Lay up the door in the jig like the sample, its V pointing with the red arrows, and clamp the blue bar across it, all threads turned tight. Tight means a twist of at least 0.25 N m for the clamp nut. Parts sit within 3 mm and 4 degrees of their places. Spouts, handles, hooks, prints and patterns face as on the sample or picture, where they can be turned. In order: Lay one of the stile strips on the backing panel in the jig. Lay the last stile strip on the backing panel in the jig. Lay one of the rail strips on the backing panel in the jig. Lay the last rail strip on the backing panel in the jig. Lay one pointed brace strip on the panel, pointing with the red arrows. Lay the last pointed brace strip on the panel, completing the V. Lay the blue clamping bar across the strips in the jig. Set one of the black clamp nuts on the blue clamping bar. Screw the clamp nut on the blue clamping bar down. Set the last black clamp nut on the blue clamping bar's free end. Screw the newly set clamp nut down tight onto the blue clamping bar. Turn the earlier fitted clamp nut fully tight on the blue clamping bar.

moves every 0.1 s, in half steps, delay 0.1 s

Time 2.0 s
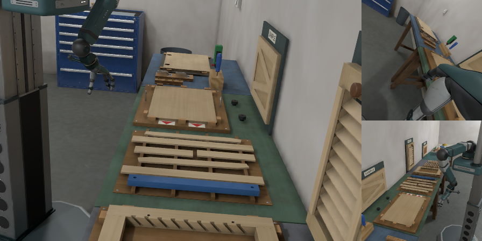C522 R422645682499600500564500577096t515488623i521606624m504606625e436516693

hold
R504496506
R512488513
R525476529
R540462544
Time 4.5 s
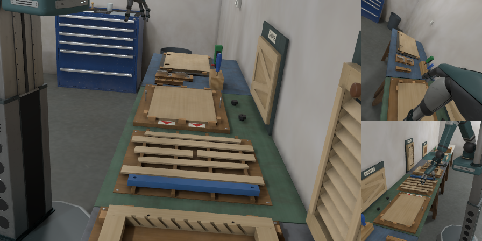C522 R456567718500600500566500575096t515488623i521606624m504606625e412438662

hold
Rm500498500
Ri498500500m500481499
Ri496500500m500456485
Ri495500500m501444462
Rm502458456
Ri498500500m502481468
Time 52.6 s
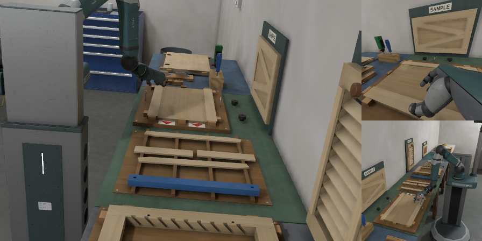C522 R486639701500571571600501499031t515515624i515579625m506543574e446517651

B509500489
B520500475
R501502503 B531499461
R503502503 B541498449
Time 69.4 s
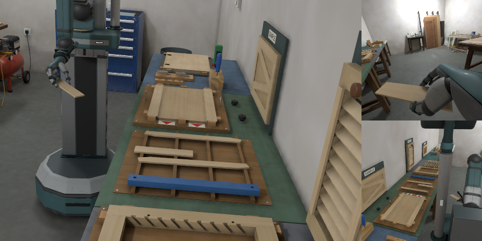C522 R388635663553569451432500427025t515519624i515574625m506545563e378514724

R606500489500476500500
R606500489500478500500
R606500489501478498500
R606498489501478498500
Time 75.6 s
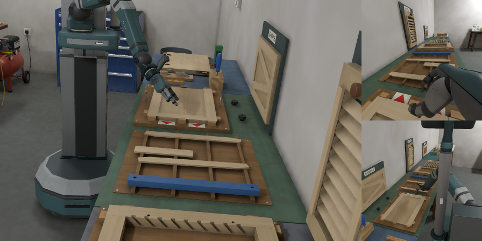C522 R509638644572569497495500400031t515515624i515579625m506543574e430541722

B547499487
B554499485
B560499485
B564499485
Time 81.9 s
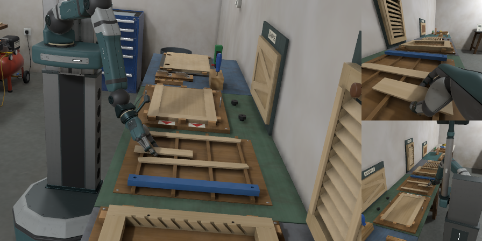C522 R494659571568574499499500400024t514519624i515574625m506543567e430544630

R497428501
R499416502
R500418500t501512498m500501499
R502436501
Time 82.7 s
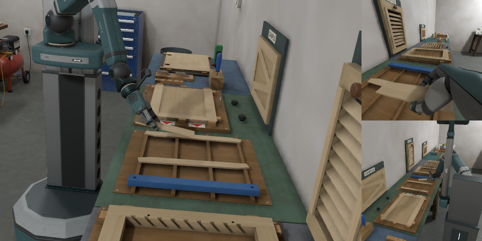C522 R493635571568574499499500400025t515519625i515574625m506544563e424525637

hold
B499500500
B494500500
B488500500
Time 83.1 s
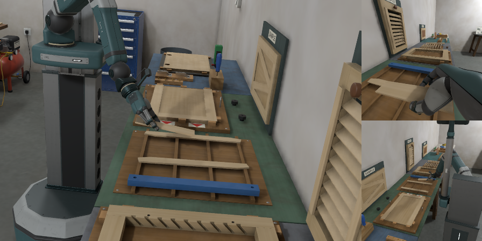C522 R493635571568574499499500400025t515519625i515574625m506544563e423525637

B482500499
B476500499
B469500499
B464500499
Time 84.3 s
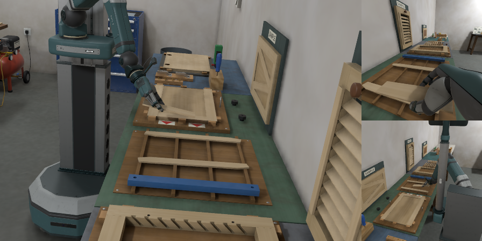C522 R495635620568574498497500400025t515519625i515574625m506545563e426525687

B430500497
B429500497
B427500497
B427500497
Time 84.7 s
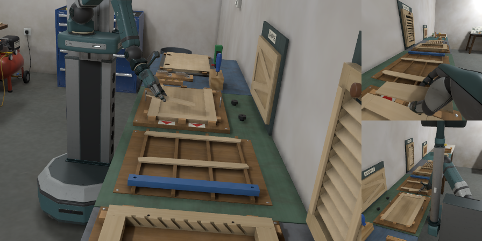C522 R497635650568574498496500400025t514519625i515574625m506545562e428525717

B428500497
B429500497
B429501496
B431501497
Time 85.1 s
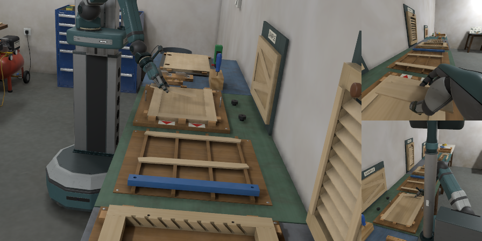C522 R498635681568574497496500400025t514519625i515574625m506545562e430525749

B434500499
B437500500
B440500498
B444500497
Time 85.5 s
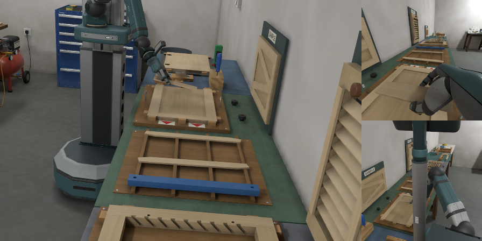C522 R500635709568574496495500400025t514519625i515574625m506545562e433525778

B448500498
B453500498
B458500498
B463500498
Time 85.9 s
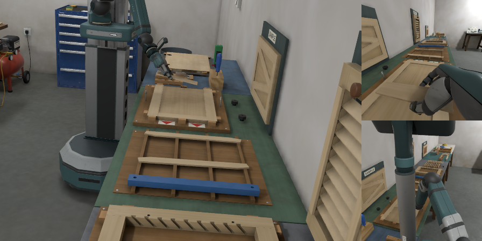C522 R501635731568574496494500400025t514519625i515574625m506545562e434525800

R500500500 B469500498
B475500499
B480500499
B486500500
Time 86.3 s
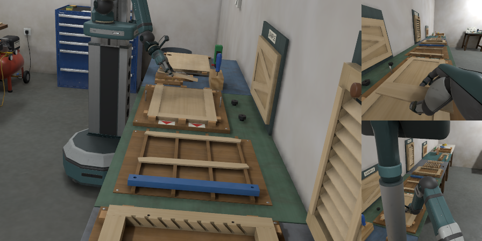C522 R502635745568574496494500400025t514519625i515574625m506545562e436525814

B493500500
hold
hold
hold
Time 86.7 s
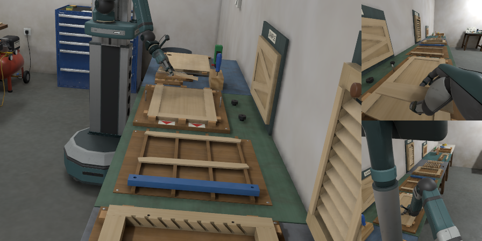C522 R503635748568574496494500400025t514519625i515574625m506545562e436525818

hold
R507500505500498500500
R514502512500496500500
R526512521497492501500
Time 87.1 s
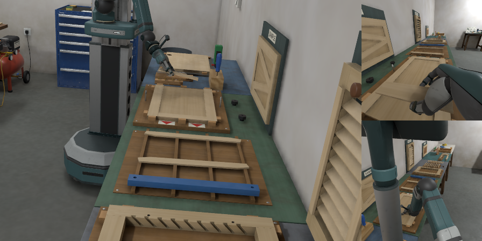C522 R503635749568574496494500400025t514519625i515574625m506545562e436525818

R534524527497490501500
R530538523498492499500
R519548516
R508540507
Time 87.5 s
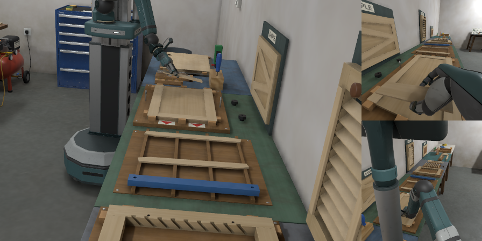C522 R509640754567574499500498400025t514519625i515574625m506545562e440529818

R503526503
hold
hold
R500500500
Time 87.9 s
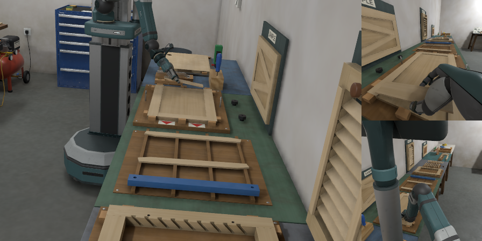C522 R511646755568574499500498400025t514519625i515574625m506545562e443534817

hold
R500502500
R498508499
R498518499
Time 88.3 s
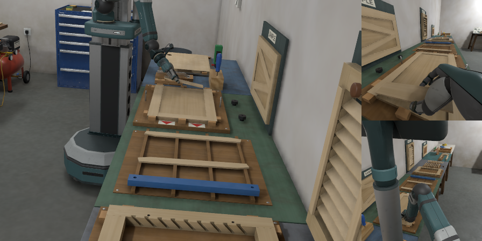C522 R511646755568574499500498400025t514519625i515574625m506545562e443534817

R498524499502500501500
R500524500
R500520500
R500518500
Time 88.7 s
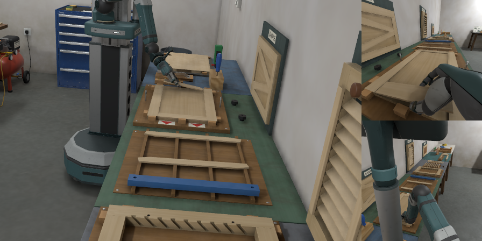C522 R510651754567574500500499400025t514519625i515574625m506545562e444538815

R500518500
R502516501
R504510501
R504502501503500499500
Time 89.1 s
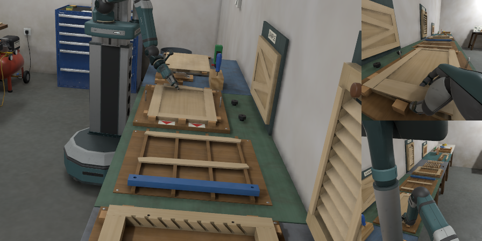C522 R511655754567574500500499400025t514519625i515574625m506545562e445541814

R504502501
hold
hold
Rt500509498i501491498
Rt500503500i500497500
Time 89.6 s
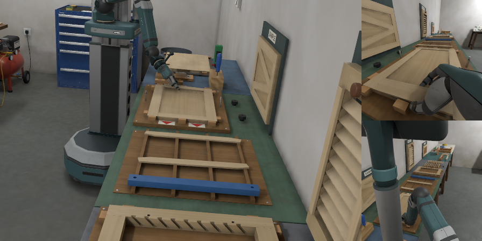C522 R511655755568574500500500400025t514519625i515574625m506545562e445541814

Rt500499500i500501500
Rt500497500i500503500
Rt500496500i500505500
R502502501
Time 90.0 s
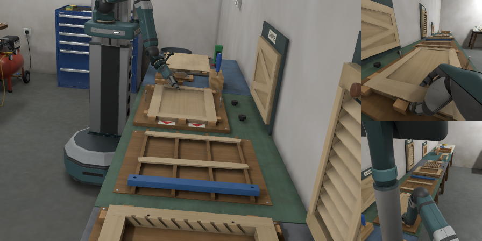C522 R511655755568574500500500400028t514517625i515575625m506545562e445541814

hold
Ri499504500
R500500500i499504500
R500486500i499504500
R500468500i499504500
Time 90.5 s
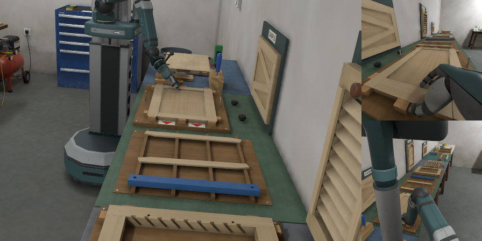C522 R511655755568574500500500400033t514514625i515578625m506545562e445541815

R500444500i501500500m500499504
R502426501t501501500i501498500m500499506
R502436501
R500458500m500500506
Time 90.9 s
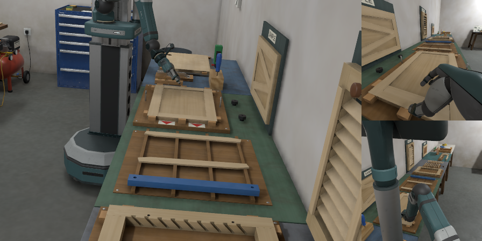C522 R511644755568574500500500400034t514514625i515580625m506544566e443533817

R500480500m500500506
Rm500499505
hold
Rm500500501
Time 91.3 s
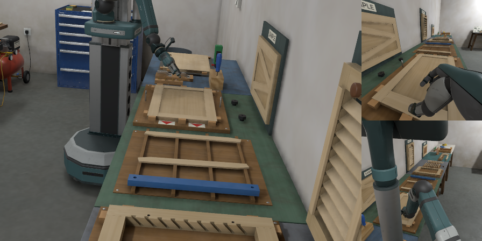C522 R511639755568574500500500400032t515514625i515579625m506543573e441528819

B501500500
B507500500
B519500500
B532500500
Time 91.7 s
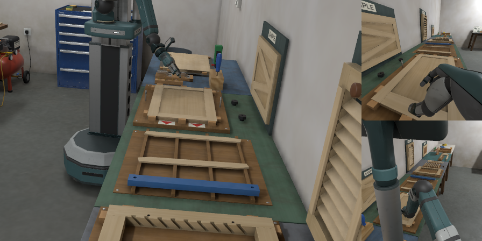C522 R511638753568574500500500400032t515514625i515579625m506544574e441528818

B544500500
B553500500
B559500500
B561500500
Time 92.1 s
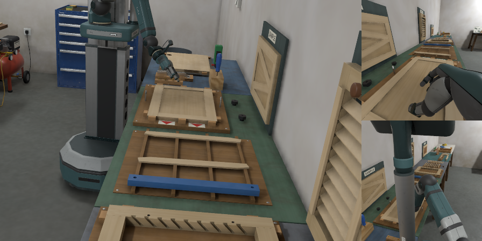C522 R509638733568574500500500400032t515514625i515579625m506544574e439528800

B561500500
R499498502 B558500500
B552500500
B542500500
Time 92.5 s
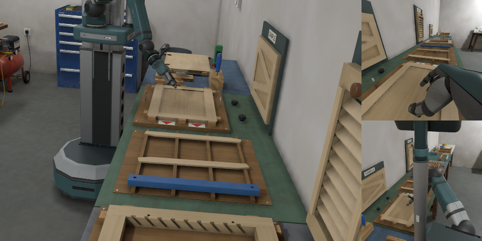C522 R506639706568574500500500400032t515514625i515579625m506544574e436528774

B531500500
B518500500
B508500501
B509500502
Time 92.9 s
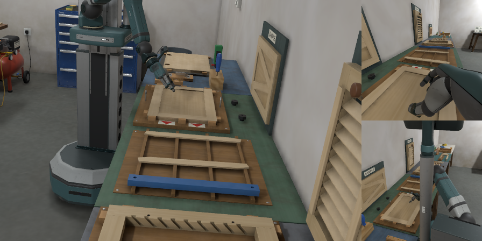C522 R505639695568574500500500400032t515514625i515579625m506544574e434528760

B520500504
B534500506
B545500509
B553501511
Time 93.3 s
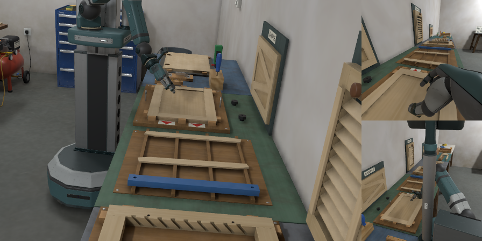C522 R505638686568574501501500400032t515514625i515579625m506544574e434528752

B559501512
B563501511
B563501510
B561501511
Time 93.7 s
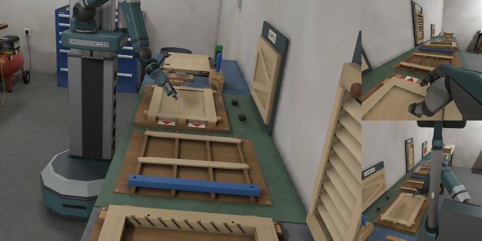C522 R508639664567574504505500400032t515514625i515579625m506544574e434528729

B556501510
B550500509
B540500506
B529500506
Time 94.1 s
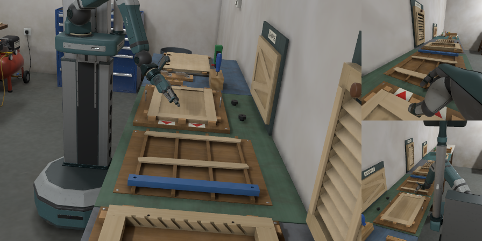C522 R510639644567574506508500400032t515514625i515579625m506544574e435528705

B517500504
hold
hold
hold
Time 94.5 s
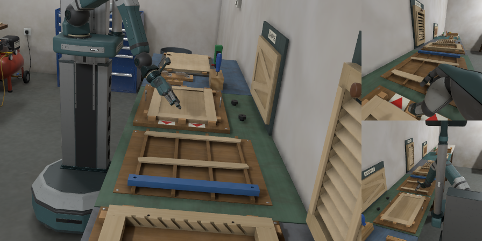C522 R511639639567574506509500400032t515514625i515579625m506544574e436528697

hold
hold
R504500491t500502500i500499500
R511500478500502500500t500506499i500494500m500500499
